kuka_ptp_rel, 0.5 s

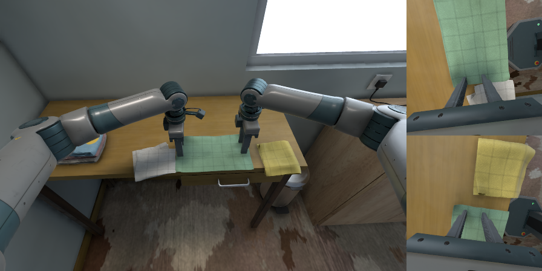R joints 69 34 -83 93 73 -86 -31, 623 -189 854, -1 -1 -100, -100 0 1, 44. L joints 67 20 -80 88 68 -91 -24, 622 63 854, 0 0 -100, -100 0 0, 44. Torso joints 766. Base. Head -3 49. Camera 135 -5 1488, 65 -3 -75, -5 -100 0

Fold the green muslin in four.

R: PTP_REL {A1 0.17, A2 -0.69, A3 0.14, A4 -1.94, A5 0.59, A6 -0.05, A7 -1.30}
R: GRIP(28.0)
L: PTP_REL {A1 0.15, A2 -0.45, A3 0.09, A4 -1.56, A5 0.15, A6 0.27, A7 -1.06}
L: GRIP(28.4)
